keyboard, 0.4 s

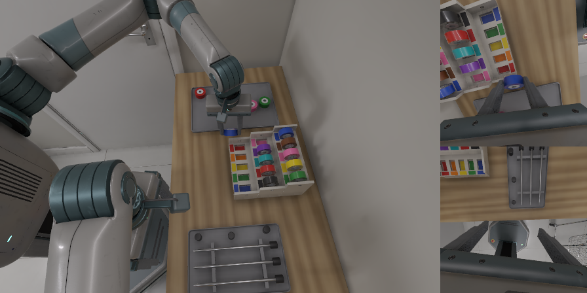R -151 496 70, 0 100 0, -11 0 -99, 128. L 15 632 406, 5 100 1, -100 5 5, 49. Base. Camera 1556, -3 88 48, 100 3 0

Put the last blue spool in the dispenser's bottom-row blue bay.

L> d21 f4 s90 k16 q2 j1 x5
